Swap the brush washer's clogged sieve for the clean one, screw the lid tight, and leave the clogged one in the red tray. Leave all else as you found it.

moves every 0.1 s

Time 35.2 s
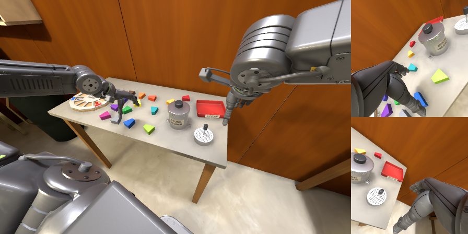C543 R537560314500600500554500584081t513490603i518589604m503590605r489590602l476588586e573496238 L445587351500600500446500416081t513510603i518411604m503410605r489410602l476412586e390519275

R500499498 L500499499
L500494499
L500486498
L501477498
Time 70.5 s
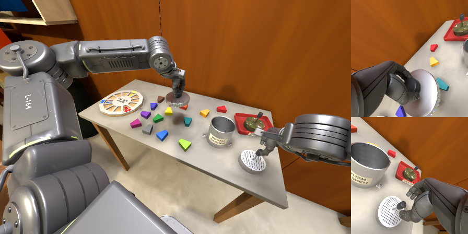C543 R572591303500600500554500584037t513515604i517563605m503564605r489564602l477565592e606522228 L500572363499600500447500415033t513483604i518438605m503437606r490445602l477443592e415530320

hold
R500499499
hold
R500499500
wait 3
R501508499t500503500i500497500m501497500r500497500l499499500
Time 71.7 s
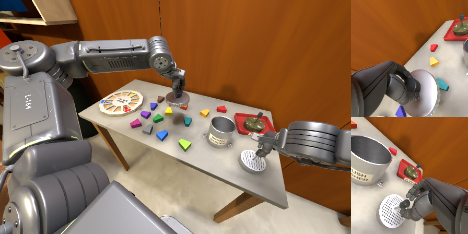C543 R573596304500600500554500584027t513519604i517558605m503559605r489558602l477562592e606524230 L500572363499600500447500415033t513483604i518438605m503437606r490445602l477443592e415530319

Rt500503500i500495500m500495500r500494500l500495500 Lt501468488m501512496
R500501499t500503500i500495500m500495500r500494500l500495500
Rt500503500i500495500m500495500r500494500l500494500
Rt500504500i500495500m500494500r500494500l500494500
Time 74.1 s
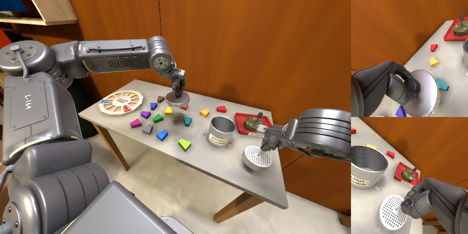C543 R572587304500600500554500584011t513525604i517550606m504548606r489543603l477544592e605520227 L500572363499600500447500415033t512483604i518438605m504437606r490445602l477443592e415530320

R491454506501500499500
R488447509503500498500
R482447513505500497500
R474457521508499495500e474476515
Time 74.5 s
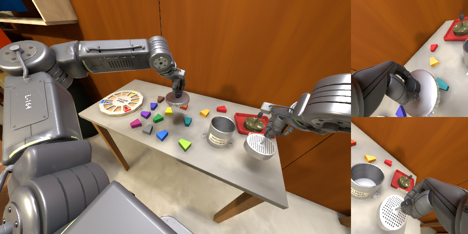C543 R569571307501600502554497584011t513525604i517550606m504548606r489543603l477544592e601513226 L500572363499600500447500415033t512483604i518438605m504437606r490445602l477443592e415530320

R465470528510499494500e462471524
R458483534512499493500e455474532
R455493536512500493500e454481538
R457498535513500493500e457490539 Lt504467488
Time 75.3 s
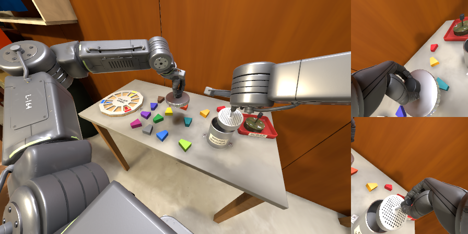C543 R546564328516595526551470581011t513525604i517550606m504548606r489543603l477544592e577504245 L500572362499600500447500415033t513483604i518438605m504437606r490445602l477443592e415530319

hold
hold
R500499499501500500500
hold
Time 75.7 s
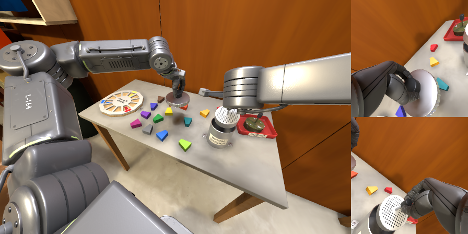C543 R545564330517594528550467580011t513525604i517550606m504548606r489543603l477544592e575504247 L500572362499600500447500415033t513483604i518438605m504437606r490445602l477443592e415530319

hold
R500507498502500500500
R501514497504499501500
R500517497
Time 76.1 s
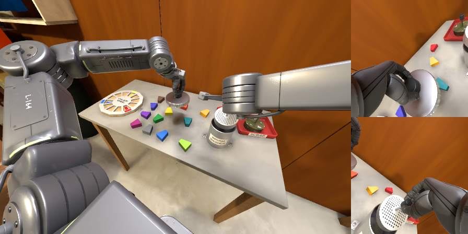C543 R545567330517594531550465579011t513525604i517550606m504548606r489543603l477544592e576504247 L500572362499600500447500415033t513483604i518438605m504437606r490445602l477443592e415530319

R500513496
R498509495500500500500
R497505493499500500500
R497503494498500501500
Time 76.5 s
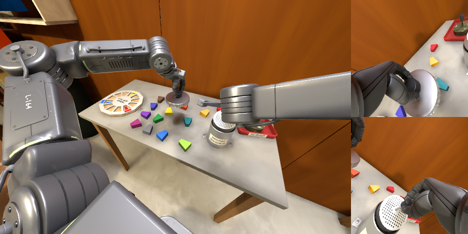C543 R544570329517593531550465579011t513525604i517550606m504548606r489543603l477544592e576506249 L500572362499600500447500415033t513483604i518438605m504437606r490445602l477443592e415530319

R499502496496500503500
R503502502492500505500
R506503507488500508500
R508504511485501509500
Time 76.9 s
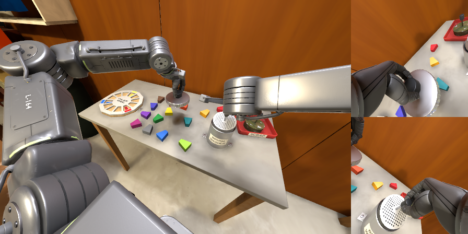C543 R544571329512596524551473582011t513525604i517550606m504548606r489543603l477544592e577507249 L500572362499600500447500415033t513483604i518438605m504437606r490445602l477443592e415530320

R509505511485501510500
R508508510487500509500
R507513509490500507500
R505522506494500504500
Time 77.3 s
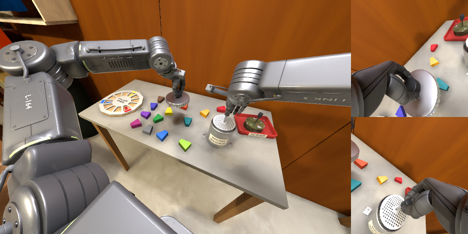C543 R547575333501600508554493584011t513525604i517550606m504548606r489543603l477544592e580511252 L500572362499600500447500415033t513483604i518438605m504437606r490445602l477443592e415530319

R503531503e499514512
R501539501
R501542499
R500540499e504523514
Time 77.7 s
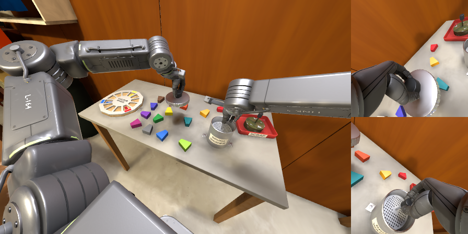C543 R547587334501600506554495584011t513525604i517550606m504548606r489543603l477544592e580516256 L500572362499600500447500415033t513483604i518438605m504437606r490445602l477443592e415530319

R501534498e508526513
R500525498i500489496m500497499e508523510
R500517498e505516507
R500510498e502509504
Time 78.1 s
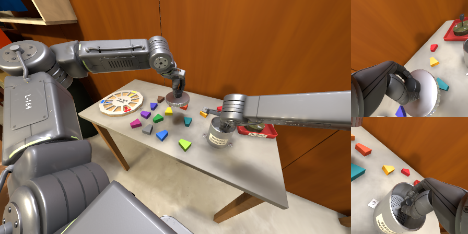C543 R547596333501600506554495584011t513525604i519549606m503548606r489543603l477544592e582523259 L500572362499600500447500415033t513483604i518438605m504437606r490445602l477443592e415530319

Re500504502
hold
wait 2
R501500499t501509498i499492497m500497499
R501498499t500503499i499497499m500499499
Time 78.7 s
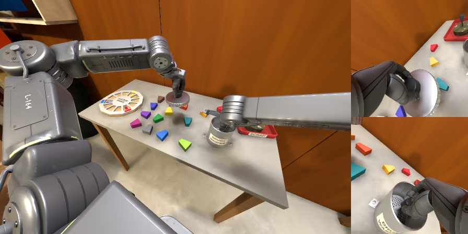C543 R547596334501600506554494584011t513525604i519549606m503548606r489543603l477544592e582524259 L500572363499600500447500415033t513483604i518438605m504437606r490445602l477443592e415530320

R500488499t500499500i500501500m500501500r500501500l500501500
R500476499t500499500i500501500m500502500r500502500l500502500
R502460498t500499500i500502500m500502500r500503500l500503500
R506450495t500498500i500502500m500503500r500503500l500503500 L501498497
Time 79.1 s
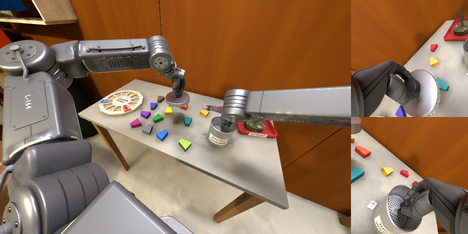C543 R547592333501600506554495584014t513523604i519551606m503549606r489544603l477545592e582521257 L500572362499600500447500415033t513483604i518438605m504437606r490445602l477443592e415530319

R519451488t500495500i500507500m500507500r500507500l499507500 L510498492
R533460480499500500500t500491500i500511500m500512500r500512500l500514500 L521499486
R547475473t500494500i499509499r500516500l500514500 L534499478
R555487469498500500500t500498500e536497458 L544499473
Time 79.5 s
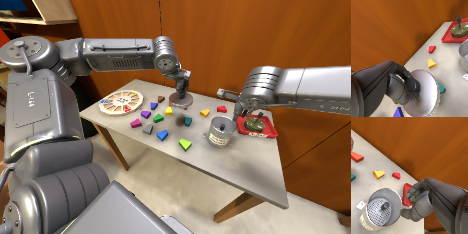C543 R556577329501600506554495584031t512516604i518560606m503560606r489556603l477558592e589515247 L505572359499600500447500415033t513483604i518438605m504437606r490445602l477443592e420527321

R559496468l500506499e537502456 L551498468e543476508
R559499467498500500500e535505455 L555499465499500499500e550475507
R559499467498500500500 L558499463e555475505
R559499466498500500500 L559499462e559478503
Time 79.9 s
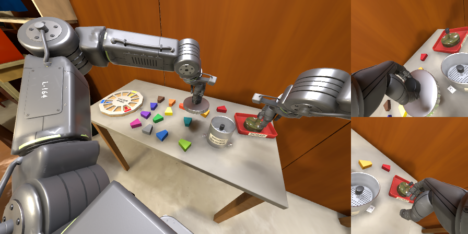C543 R575576319501600504554496584033t512517604i518562605m503562606r489563603l477564591e600517232 L522572349500600500447500415033t513483604i518438605m504437606r490445602l477443592e434519323

R559499467498500500500 L559499462e561481501
R559500467498500500500 L557500463e560485498
R557500468 L549507468e554492498
R554500469498500500500 L539515475e544498499
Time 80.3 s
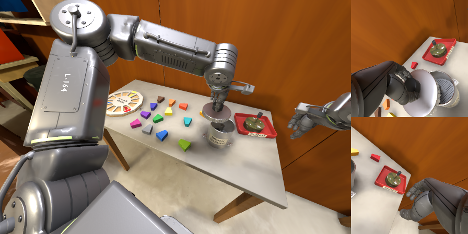C543 R594576308500600502554498584033t512517604i518562605m503562606r489563603l477564591e609522217 L541573337499600500447499415033t513483604i518438605m504437606r490445602l477443592e453514323

R546499473 L524520484e531504501
R536499479 L512522491e519506503
R522499487 L504521496
L500520499
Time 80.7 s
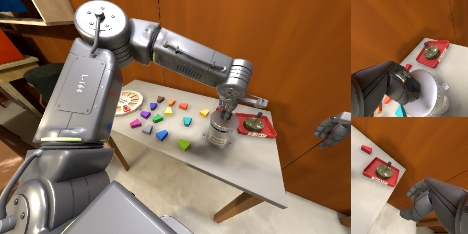C543 R607576300500600501553499585033t512517604i518562605m503562606r489563603l477564591e612526206 L547579333500600500447500415033t513483604i518438605m504437606r490445602l477443592e461515323

L499514499
R500499499 L498509500
L498504499
L498502499
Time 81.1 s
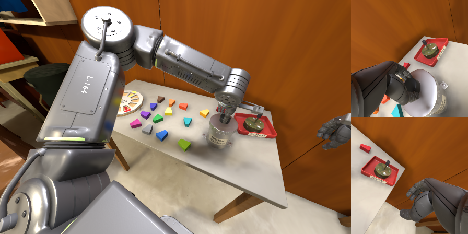C543 R608576300500600501554499584033t512517604i518562605m503562606r489563603l477564591e613527205 L547584333500600500447500415033t513483604i518438605m504437606r490445602l477443592e462517324

L499502499
L499502500
hold
hold
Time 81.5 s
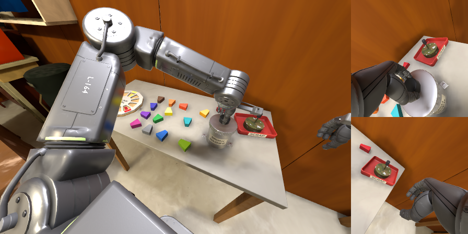C543 R608576300500600501554499584033t512517604i518562605m503562606r489563603l477564591e613527205 L547585333500600500447500415033t513483604i518438605m504437606r490445602l477443592e462517324

hold
hold
hold
R498500500
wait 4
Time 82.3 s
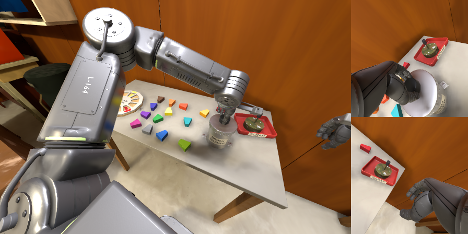C543 R608576300500600501554499584033t512517604i518562605m503562606r489563603l477564591e613527206 L547585333500600500447500415033t513483604i518438605m504437606r490445602l477443592e462517324

L499500499500511500500
L498500499500523500500
L497500499500538500500e473515510
L497500498500549500500t501467488
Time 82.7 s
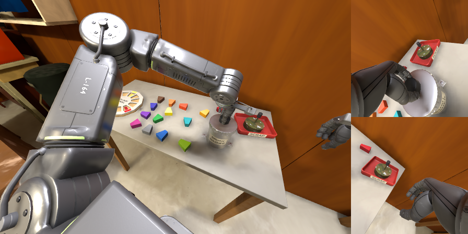C543 R608576300500600501554499584033t512517604i518562605m503562606r489563603l477564591e613527206 L547585333499600500431499428033t515483604i518438605m504437605r490446602l477443592e458520326

L497500498500555499500
L497500499500557499500t500467487i499522493m500513496
L498499499500551498500
L498499499500542498500e493529511
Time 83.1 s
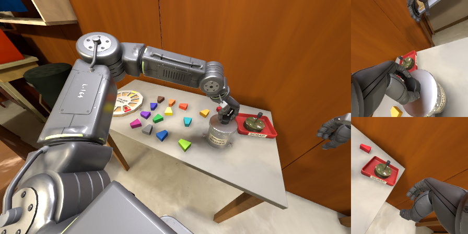C543 R608576300500600501554499584033t512517604i518562605m503562606r489563603l477564591e613527205 L547584333499600500404499473033t514483604i517438605m503437605r490446602l477443592e450529330

L498499499500527498500
hold
Lt499467487r501501500
L499499499500502500500
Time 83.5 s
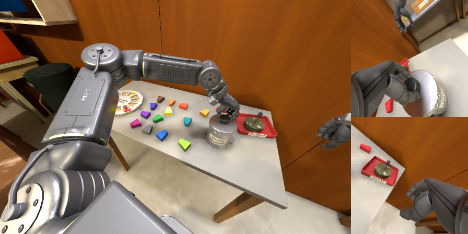C543 R608576300500600501554499584033t512517604i518562605m503562606r489563603l477564591e613527205 L546585333501600500400501503033t514483604i517438605m502437606r490446602l477443592e449533332

hold
hold
hold
Rt500498500i500502500
Rt500487501i500515499m500508499r500503500 Lt498467487r500501500
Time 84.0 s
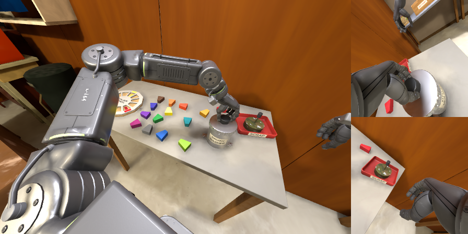C543 R608576300500600501554499584034t512516604i518563605m503562606r489563603l477564591e613527205 L546585333500600500400500504033t514483604i517438605m502437606r490445602l477443592e449533332

Rt500470497i500532494m500523497r500516499l499508499
Rt499461491i500541488m500538491r500529496l499521495
Rt499464485i500530488m500536489r500538490l497531488
Ri500519489r500532487l498533480
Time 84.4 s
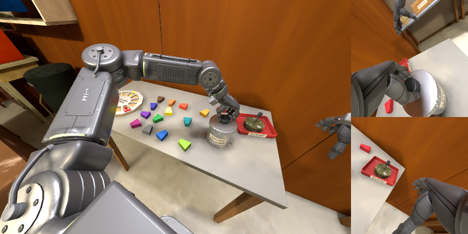C543 R608576300500600501554499584081t512477596i518604594m503601597r489596597l475589584e613527206 L546585333500600500400500504033t513483604i517438605m502437606r490445602l477443592e449533332

Rt501490492m500514492r500520489
Rr500510493l500511489
Rt501498497
R493499502500498499500t500499498 Lt498482496i500511498m501507499r501500500
